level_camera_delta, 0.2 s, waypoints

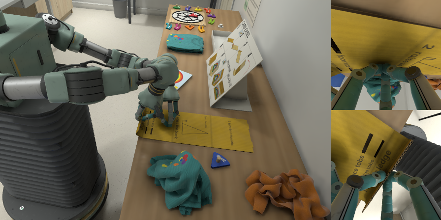R -52 651 677, -33 94 3, -94 -33 11, 2, tips 0 -8 146, 6 7 147, -6 7 147. L 62 678 679, 10 78 -62, 80 30 51, 0, tips 0 0 143, 1 -9 146, -7 -5 148. Base. Camera 693, 4 67 74, 100 -7 0

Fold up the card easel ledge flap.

R517494498501500505498t500508496i489489492m510491493 L499518500502500502533t500483489i473524474m532519473 B500500500
